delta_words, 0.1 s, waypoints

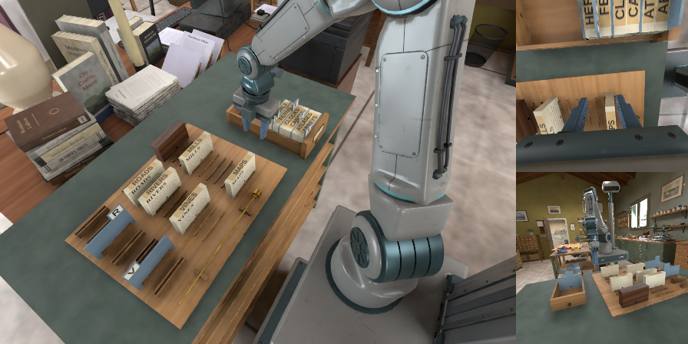R -18 559 551, -5 100 3, 84 6 -54, 44. Base. Camera 697, -1 81 59, 100 2 0

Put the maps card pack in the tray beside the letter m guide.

R left 22 down 2 near 48 tipaway 0 B500500500
